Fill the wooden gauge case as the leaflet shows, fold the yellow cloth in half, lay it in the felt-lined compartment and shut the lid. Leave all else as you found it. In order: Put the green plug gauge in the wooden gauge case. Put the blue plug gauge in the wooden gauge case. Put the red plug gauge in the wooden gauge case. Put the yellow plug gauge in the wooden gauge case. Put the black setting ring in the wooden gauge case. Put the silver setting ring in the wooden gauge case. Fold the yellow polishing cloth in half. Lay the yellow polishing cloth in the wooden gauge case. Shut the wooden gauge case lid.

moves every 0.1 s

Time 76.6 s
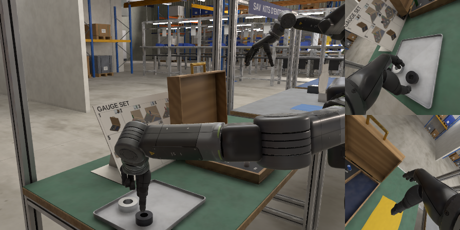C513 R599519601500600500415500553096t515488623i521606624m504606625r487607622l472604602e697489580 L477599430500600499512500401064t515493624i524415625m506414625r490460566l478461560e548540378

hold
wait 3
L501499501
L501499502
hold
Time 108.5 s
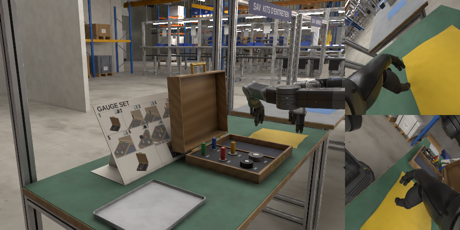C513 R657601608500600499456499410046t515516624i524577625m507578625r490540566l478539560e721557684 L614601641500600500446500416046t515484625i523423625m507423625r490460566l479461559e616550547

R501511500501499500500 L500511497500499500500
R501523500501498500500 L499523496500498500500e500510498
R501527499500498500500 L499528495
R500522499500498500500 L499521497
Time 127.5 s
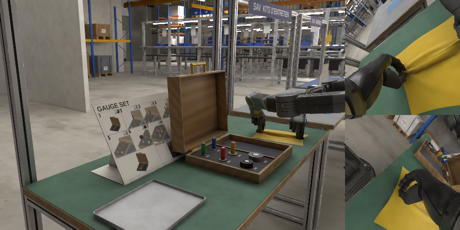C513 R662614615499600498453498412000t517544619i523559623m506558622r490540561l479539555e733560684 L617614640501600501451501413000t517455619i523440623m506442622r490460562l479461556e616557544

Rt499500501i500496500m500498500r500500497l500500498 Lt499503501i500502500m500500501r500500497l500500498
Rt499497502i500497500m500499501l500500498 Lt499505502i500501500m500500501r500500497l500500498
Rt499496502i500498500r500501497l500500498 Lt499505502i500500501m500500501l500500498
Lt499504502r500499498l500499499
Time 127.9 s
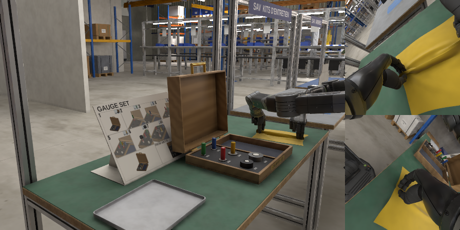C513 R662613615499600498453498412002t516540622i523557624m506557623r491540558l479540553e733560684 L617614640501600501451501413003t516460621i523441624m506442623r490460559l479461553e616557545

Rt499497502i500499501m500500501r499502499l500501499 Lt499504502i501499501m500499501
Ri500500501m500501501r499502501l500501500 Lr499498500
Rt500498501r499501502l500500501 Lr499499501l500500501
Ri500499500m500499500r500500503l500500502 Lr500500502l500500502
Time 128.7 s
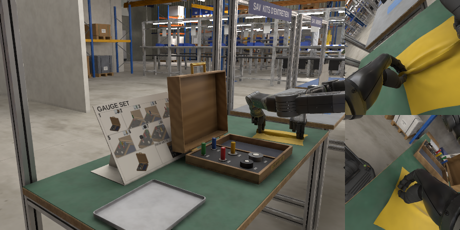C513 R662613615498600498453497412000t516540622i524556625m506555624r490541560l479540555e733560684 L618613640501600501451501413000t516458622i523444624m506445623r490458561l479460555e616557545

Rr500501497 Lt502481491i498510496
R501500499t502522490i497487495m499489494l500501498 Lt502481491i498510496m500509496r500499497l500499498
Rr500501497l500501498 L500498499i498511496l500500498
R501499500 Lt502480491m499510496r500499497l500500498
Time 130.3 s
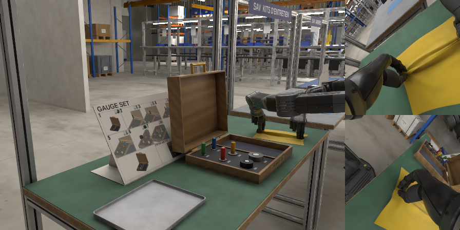C513 R662613615499600498453498412000t516541623i523555625m506554624r490543556l478542551e733560684 L617613640501600501451501413000t516458623i524444625m507446624r490457556l478458551e615557545

R501492499501500499500 L501492499
R500484499502500499500 L500484499t502477489m498512494
R500474498 L500474498499500501500
R500467498 L500467498e498479501
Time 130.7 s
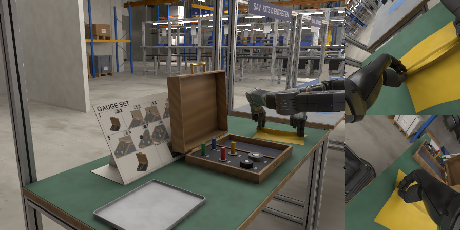C513 R662607615500600500453500412000t516541623i523554625m506554624r490543556l478542551e732558685 L617607640500600500451500413000t516457623i524445625m504447624r490457556l478458551e615554544

R501463498 L501462499i496513495e498477500
R501462498 L500462499e500479500
R500461498 L500461498e500480500
R498462495 L498461496i498514494e500480499
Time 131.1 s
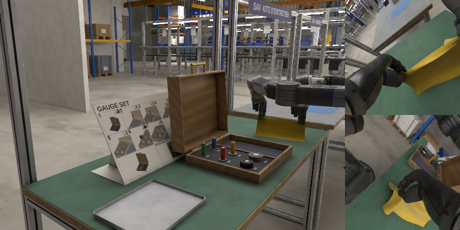C513 R662592615499600500453500412000t516541623i523554625m506554624r490543556l478542551e730552685 L618592640500600500451500413000t515457623i523444625m504448624r490457556l478458551e614544544

R496464491500502499500 L496464494e499482498
R493466489500503500500 L494465493e500483497
R493473489 L494473492e499487497
R494481491500502500500 L495480493e500491498
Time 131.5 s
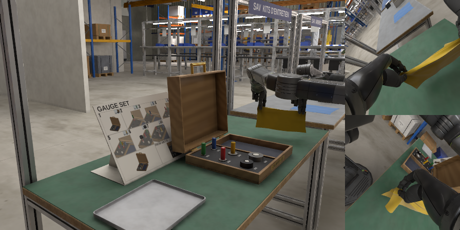C513 R659578611499600500450500413000t516541623i523554625m506554624r490543556l478542551e724548685 L615578638500600500451500413000t516457623i524445625m504447624r490457556l478458551e613537542

R498491495 L498491496500501500500e500497499
Le501498501
hold
hold
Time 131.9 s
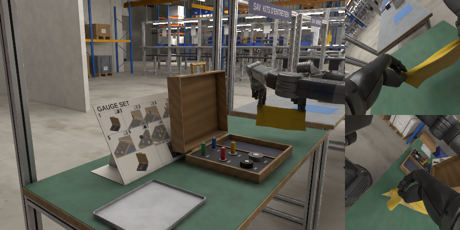C513 R659576611500600500449500414000t516541623i523554625m506554624r490543556l478542551e722547685 L615576637500600500450500413000t516457623i524445625m504447624r490457556l478458551e613536542

hold
L500499498
R500499498
hold
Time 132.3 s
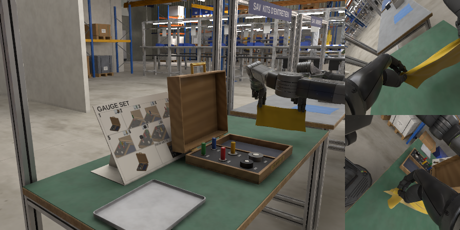C513 R658576610500600500449500414000t516541623i523554625m506554624r490543556l478542551e722547685 L615576637500600500450500413000t516457623i524445625m504447624r490457556l478458551e613536542

hold
hold
hold
hold
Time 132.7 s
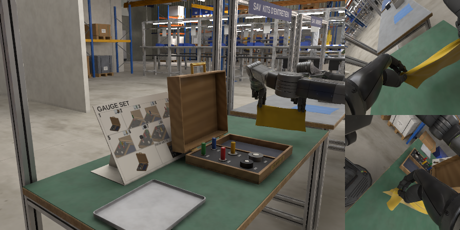C513 R658576610500600500449500414000t516541623i523554625m506554624r490543556l478542551e722547685 L615576637500600500450500413000t516457623i524445625m504447624r490457556l478458551e613536542

hold
hold
hold
hold
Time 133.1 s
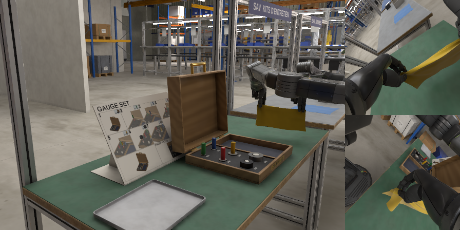C513 R658576610500600500449500414000t516541623i523554625m506554624r490543556l478542551e722547685 L615576637500600500450500413000t516457623i524445625m504447624r490457556l478458551e613536542

hold
hold
hold
hold
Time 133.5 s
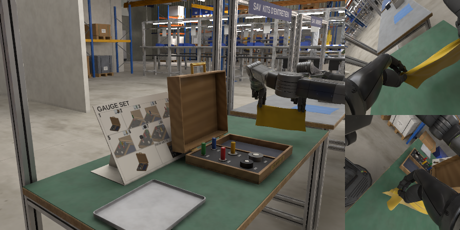C513 R658576610500600500449500414000t516541623i523554625m506554624r490543556l478542551e722547685 L615576637500600500450500413000t516457623i524445625m504447624r490457556l478458551e613536542

hold
hold
hold
hold
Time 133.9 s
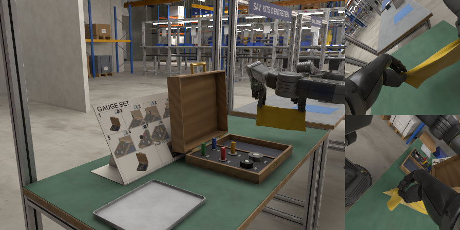C513 R658576610500600500449500414000t516541623i523554625m506554624r490543556l478542551e722547685 L615576637500600500450500413000t516457623i524445625m504447624r490457556l478458551e613536542

hold
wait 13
R495500493500501500500 L496500494
R489501486500502500500 L490501489500499500500
R480503477500504500500e470498494 L481503481500498499500
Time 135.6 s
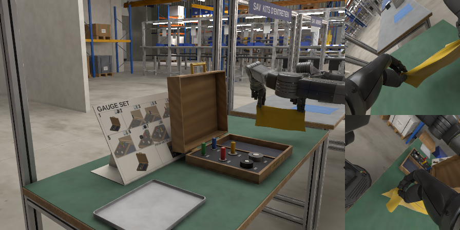C513 R656577608500600500448499414000t516541623i523554625m506554624r490543556l478542551e718547684 L613577635500600500451499413000t516457623i524445625m504447624r490457556l478458551e612537540

R474504471500505500500e461497490 L476504475501498499500
R472504469500505500500 L474504473501498500500
R473504469500505500500 L475504474500498500500
R475504471500505501500 L477504476500498500500
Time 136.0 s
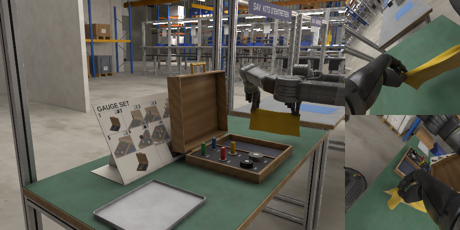C513 R644579595500600500442500419000t516541623i523554625m506554624r490543556l478542551e697547677 L601579624500600500454500411000t516457623i524445625m504447624r490457556l478458551e607540529

R476504473500504501500 L479504477500498500500
R477504473500504501500 L479504477e495501483
R476505473500504501500 L479505477500498500500
R476506473500504500500 L478506476500497501500
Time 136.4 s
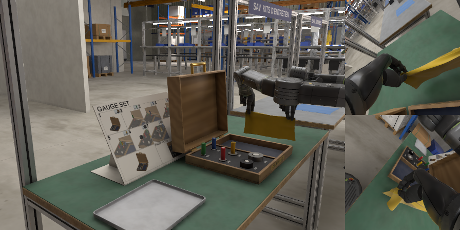C513 R635581586500600500438500422000t516541623i523554625m506554624r490543556l478542551e687547672 L594581616500600500456500410000t516457623i524445625m504447624r490457556l478458551e606540523

R477508473500504500500 L479508476
R478509474500504501500e474501479 L480508477500498500500
R479510474500503501500e476501478 L481509477500497500500
R480510474500503501500 L481510477500497500500
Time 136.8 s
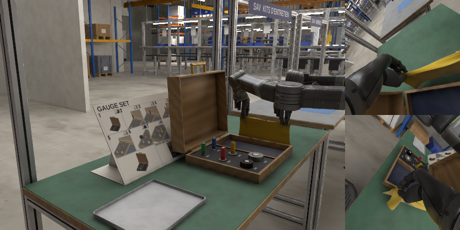C513 R625585575500600500434500425000t516541623i523554625m506554624r490543556l478542551e676548662 L585585606500600500459500409000t516457623i524445625m504447624r490457556l478458551e604543515

R480510474500503501500 L481510477500497500500
R480512475500503500500 L481512477499497500500
R480513476 L481512477499497500500
R481515476499502500500 L481514477500497500500e499506486
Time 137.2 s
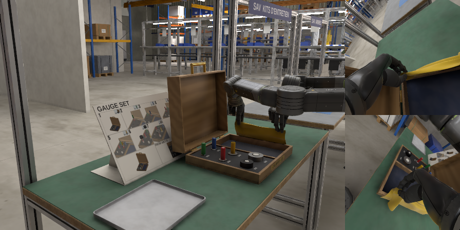C513 R617590565501600500432501427000t516541623i523554625m506554624r490543556l478542551e668550652 L577590596500600500463500407000t516457623i524445625m504447624r490457556l478458551e604546509

R483515476499502501500 L482515477500496500500e499506486
R483516476500502501500 L483516477500496501500e500507485
R483516476500502501500 L484516478500496501500
R483517477 L483516478500497500500
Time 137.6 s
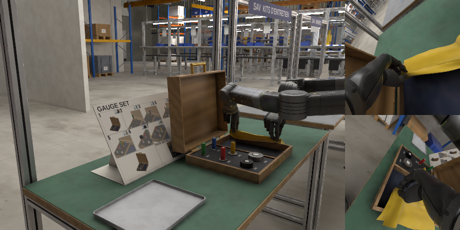C513 R609597555500600500430500429000t516541623i523554625m506554624r490543556l478542551e662553642 L569597586500600500469500405000t516457623i524445625m504447624r490457556l478458551e603549502

R484517478 L483516478
R483516478 L483516479
R485516479e491507475 L485515480
R489515484e493506480 L489514485
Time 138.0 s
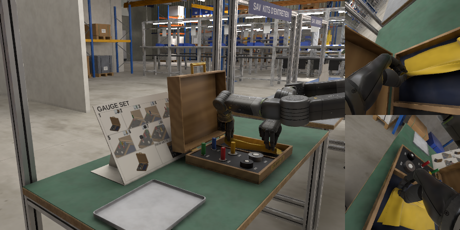C513 R602604545500600500429500429000t516541623i523554625m506554624r490543556l478542551e657557631 L562605577501600500470500405000t516457623i524445625m504447624r490457556l478458551e604553499

R494513490 L494512491
R498508496 L498508497
L500501500
hold
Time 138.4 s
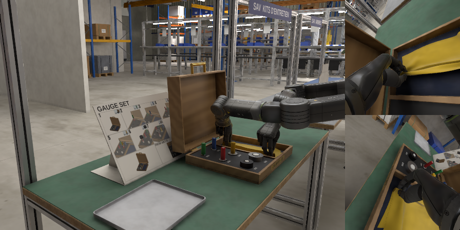C513 R600608543500600500429500429000t516541623i523554625m506554624r490543556l478542551e657559628 L560608575500600500470500405000t516457623i524445625m504447624r490457556l478458551e604555499

hold
L501498500
R501497500t501514494i499494497m499495497r500500502l500499501 L501497500t501487494i498506497m502504497r500501502l501501502
R501496500t499496500i500507500m500508500r500497504l501498503 L501496501t500506500i499494500m502491500r500504504l501503504
R502496500t499483502i500516501m500516501r500498505l501498507 L501496501t499519501i500485500m502483501r500502508l500502505
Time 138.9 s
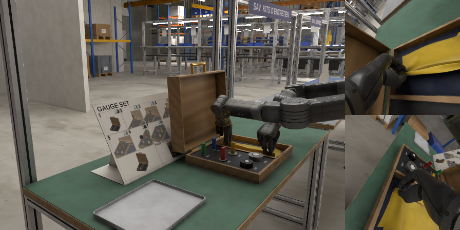C513 R599607543500600500429500429000t516541622i524556625m506555624r490542558l478541553e657559628 L560608574500600500470500405000t516457622i524444625m505445624r490459558l479459553e604555499

R502496500t499480502i500516500m501517501r500499504 L501496501t499522502i500484500m501482501r500501507l501502507
R501496501i500511500r500500503 L502496500l500501505
R501494501t500494500i500504500m500504500r500500502l500500502 L502493500t500506500i500496500m500496500
R501490501r500500502 L501489500t500501500r500500501l500500501
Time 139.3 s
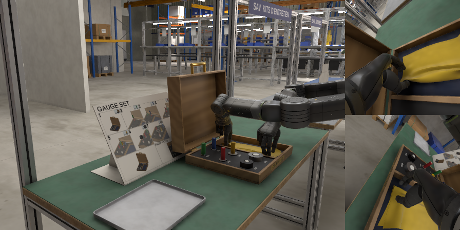C513 R600606543500600500429500429034t515522624i523572625m507572625r490540563l479539558e656558628 L560607575500600500470500405035t515478624i524428625m506428625r490460565l479461559e604554499

R501480501r500500502 L501480500e499488500
R501474500i500499500r500500502l500500501 L502474500
R502480500r500500502 L502480500
R502492500 L502492501
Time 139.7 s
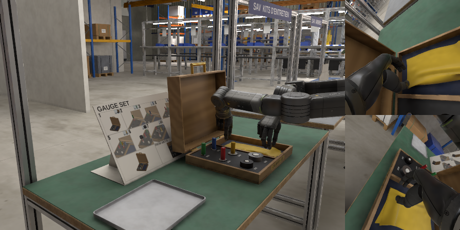C513 R600598542500600500429500429034t515522624i523571625m506572625r490540566l479539560e656554628 L560598574500600500470500405035t515478624i524428625m506428625r490460566l479461559e604550498

hold
R500499501
hold
hold
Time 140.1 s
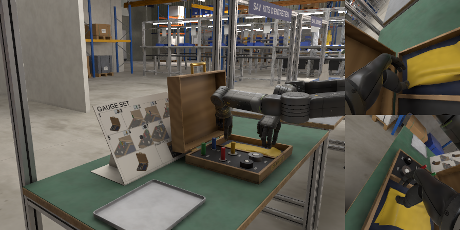C513 R600598543500600500429500429034t515522624i523571625m506572625r490540566l479539560e656554628 L560599575500600500470500405035t515478624i524428625m506428625r490460566l479461559e604550499

R502498501 L503498501
R503498502
L502498501
hold
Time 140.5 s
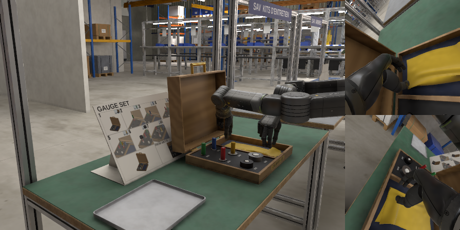C513 R600598543500600500429500429034t515522624i523571625m506572625r490540566l479539560e656554629 L560598575500600500470500405035t515478624i524428625m506428625r490460566l479461559e604550498

R501499500
hold
R503496502500501500500 L502494500501499501500
R506490507500502500500e502490508 L501481499502497503500
R512484515500503501500e505483517 L499467495504494506500
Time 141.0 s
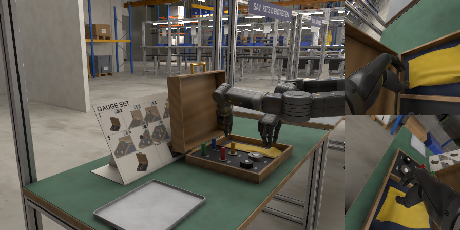C513 R601596545500600500428500431034t515522624i523571625m506572625r490540566l479539560e656552630 L560594575498600502472501404035t515478624i524428625m506428625r490460566l479461559e604549496

R522484526500504501500e511485529 L496456489507491508500
R529487536500507500500 L493451484509490509500
R532488541500510500500 L490449482510489510500
R533489541500511500500 L488450482511489510500
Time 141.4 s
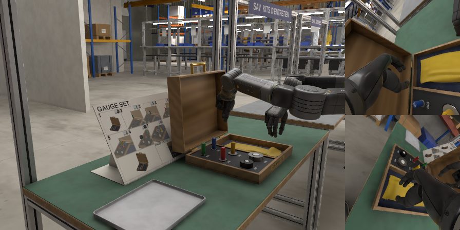C513 R612590559498600500421499439034t515522624i523571625m506572625r490540566l479539560e663548645 L555574568483598513486511402035t515478624i524428625m506428625r490460566l479461559e606542483

R533492540500510499500 L488451481511490509500
R530494536500507498500e525495532 L487452480511490509500e508489474
R524496528500504499500e521495525 L486451481512489509500e510489476
R516498518 L486451482513489508500e509491479
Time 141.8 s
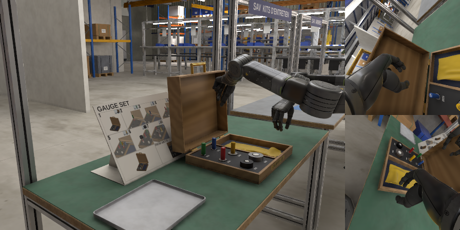C513 R623588573499600499416499447034t515522624i523571625m506572625r490540566l479539560e673546659 L549554561468591525499526404035t515478624i524428625m506428625r490460566l479461559e610538471

R508499508 L485452483513490508500e508494484
L484453484513490508500e506495488
L482451485514491508500e506494490
L481453486514491507500
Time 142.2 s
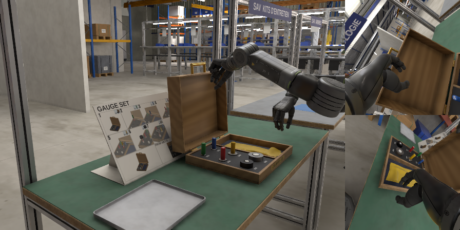C513 R624589574500600500416499446034t515522624i523571625m506572625r490540566l479539560e675546661 L541534554454581537508545411035t515478624i524428625m506428625r490460566l479461559e613535465

L480452488514491507500
L478453490514491506500
L476454491514492506500
L474456493513493505500
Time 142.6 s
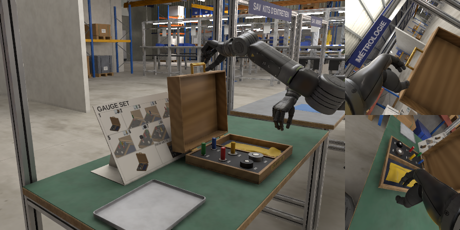C513 R624588574500600500416499446034t515522624i523571625m506572625r490540566l479539560e675546661 L530514550443568545513563423035t515478624i524428625m506428625r490460566l479461559e613533467

L472458495512494505500
L474463497509495504500e493487522
L480472498506497503500
L487480499504498502500
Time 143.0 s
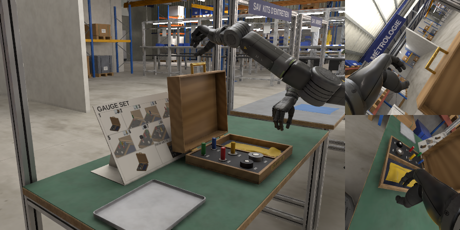C513 R624588574500600500416499446034t515522624i523571625m506572625r490540566l479539560e675546661 L520501548437560550514572432035t515478624i524428625m506428625r490460566l479461559e610529475

L495491500
hold
hold
B499497499
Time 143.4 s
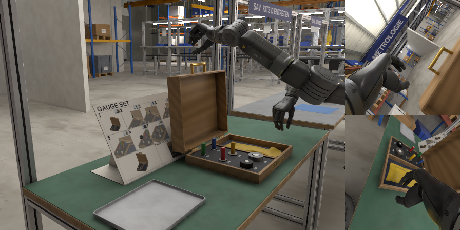C513 R624588574500600500416499446034t515522624i523571625m506572625r490540566l479539560e674546661 L519500548437559550515573433035t515478624i524428625m506428625r490460566l479461559e609528477

B496487493
R502499502 B492472486
B490461481
B490461481
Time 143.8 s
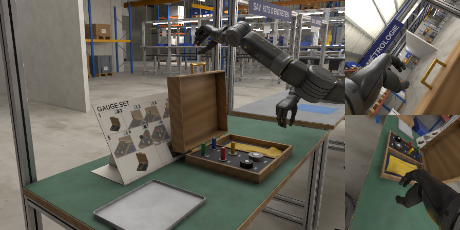C513 R634588588499600500413499450034t515522624i523571625m506572625r490540566l479539560e686546671 L527499567439559553512573432035t515478624i524428625m506428625r490460566l479461559e614528488

B492470485
hold
hold
hold
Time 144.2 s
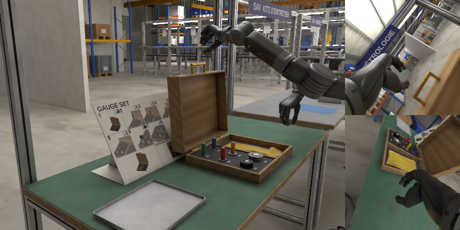C513 R638589593500600500413499452034t515522624i523571625m506572625r490540566l479539560e693546676 L531500573439559553511572432035t515478624i524428625m506428625r490460566l479461559e617528497

hold
hold
hold
hold
